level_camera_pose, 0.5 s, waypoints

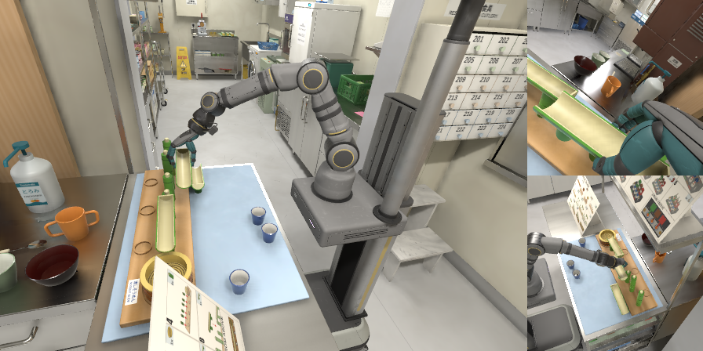R -233 467 776, 4 99 -17, -97 -1 -25, 39, tips 13 14 104, 18 65 105, 3 65 105. Base. Camera 651, 3 54 84, 100 -6 0
R442617444504599483403499475039t500500500i500500500m500500500 B500500500

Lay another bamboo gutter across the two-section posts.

R429612436504599483403499474024t501513498i500492499m500495499
